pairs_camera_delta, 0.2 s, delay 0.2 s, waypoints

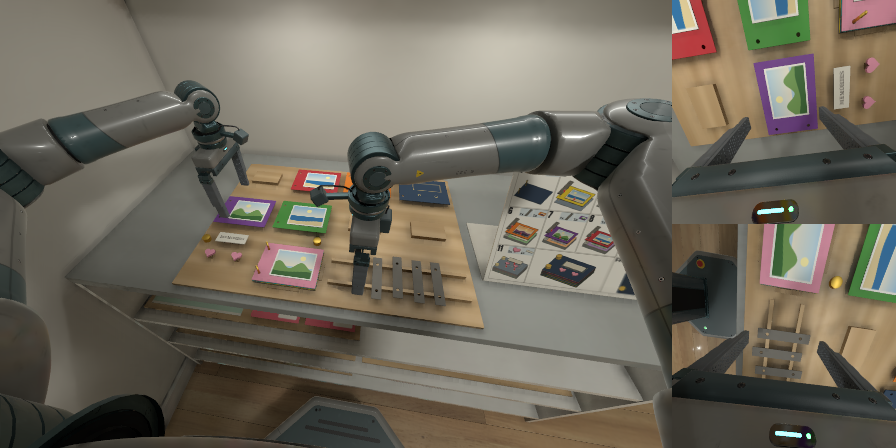R 55 85 557, 0 68 74, 15 -73 67, 128. L -290 -79 709, 0 68 73, -15 73 -67, 128. Base. Head 9 47. Camera 529, 0 -68 -73

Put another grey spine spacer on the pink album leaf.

R: position x=-1 y=+20 z=+20 rotation rx=+0.1 ry=+0.4 rz=-0.1 | L: position x=+0 y=+0 z=+0 rotation rx=-0.2 ry=-0.2 rz=+0.2 | base forward=+0 left=+0 turn_left=+0.0 | head pan=-0.4 tilt=-0.1
